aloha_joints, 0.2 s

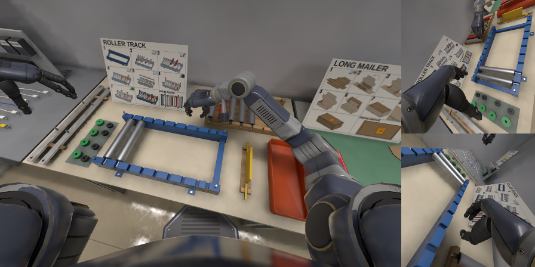R joints 28 59 -66 93 72 -66 -30, 503 20 112, 20 14 -97, 19 97 18, 33, tips 15 23 124, 24 70 125, 6 71 125, -10 40 66, -21 39 60. L joints 80 86 -52 72 108 -106 -53, 414 449 264, 0 0 -100, -58 82 0, 96, tips 15 12 123, 21 -106 124, 4 -106 125, -13 -107 122, -28 -104 102. Torso joints 510. Base. Head 0 56. Camera 104 2 559, 56 0 -83, 0 -100 0
[1.398, 1.505, -0.912, 1.264, 1.891, -1.844, -0.932, 1.00, 0.015, 0.012, 0.123, 0.021, -0.106, 0.124, 0.004, -0.106, 0.125, -0.013, -0.107, 0.122, -0.028, -0.104, 0.102, 0.495, 1.037, -1.143, 1.627, 1.252, -1.156, -0.528, 0.34, 0.015, 0.023, 0.124, 0.024, 0.070, 0.125, 0.006, 0.071, 0.125, -0.010, 0.040, 0.066, -0.021, 0.039, 0.060, 0.510, 0.000, 0.000, 0.000, 0.001, 0.978]

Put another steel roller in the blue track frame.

[1.398, 1.504, -0.912, 1.264, 1.890, -1.844, -0.933, 1.00, 0.015, 0.012, 0.123, 0.021, -0.106, 0.124, 0.004, -0.106, 0.125, -0.013, -0.107, 0.122, -0.028, -0.104, 0.102, 0.601, 1.029, -1.109, 1.578, 1.361, -1.203, -0.700, 0.34, 0.015, 0.023, 0.124, 0.024, 0.070, 0.125, 0.006, 0.071, 0.125, -0.010, 0.040, 0.066, -0.022, 0.040, 0.059, 0.510, 0.000, 0.000, 0.000, 0.002, 0.978]
